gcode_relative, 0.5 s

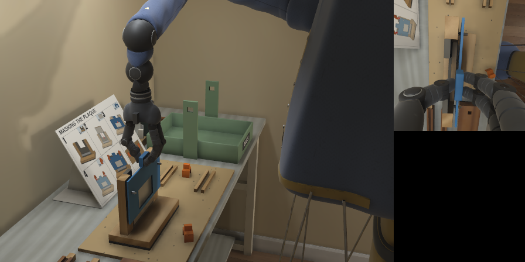R 597 -20 245, -1 -1 -100, -100 -7 1, 7, tips 0 -16 176, 15 14 178, -15 14 177. Camera 1 1133 843, 32 -87 -37, -94 -35 1

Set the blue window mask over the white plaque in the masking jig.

G91 G1 X5.7 Y0.1 Z-0.6 A0.0 B0.0 C0.0 S0.0
M100 (middle) 0.0 -1.5 -0.7
